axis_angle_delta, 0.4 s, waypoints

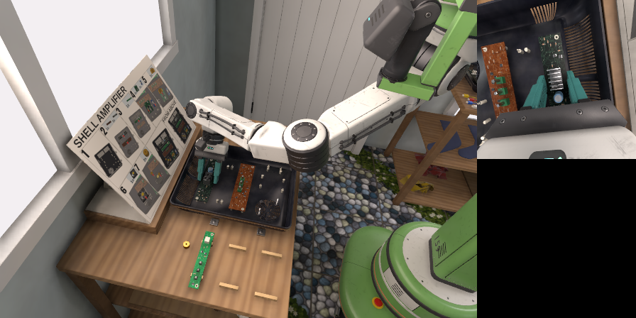R 822 224 28, -8 45 -89, 99 17 0, 41. Base. Camera 548 789 778, 21 -66 -72, -93 -37 7

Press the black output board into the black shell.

position: 0.0 0.0 0.1; rotation: 0.33 0.89 0.30 0.1; gripper: 5.6
base: 0.0 0.0 0.0
